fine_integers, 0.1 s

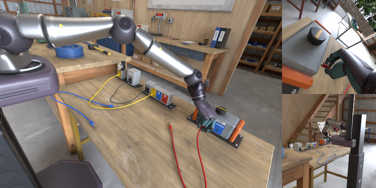R 600 -470 48, -6 0 -100, -9 -100 1, 8, tips 14 35 124, 25 58 125, 5 57 126, -10 42 56, -22 42 51. Base. Camera 53 -588 460, 62 61 -49, 73 -68 9
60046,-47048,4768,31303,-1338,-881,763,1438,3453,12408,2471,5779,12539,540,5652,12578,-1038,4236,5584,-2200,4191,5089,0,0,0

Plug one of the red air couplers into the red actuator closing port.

60647,-46994,4763,31301,-1340,-873,0,1717,5414,11693,2227,4816,12162,551,4615,12047,-1012,4217,5588,-2131,4117,5069,4,-2,0
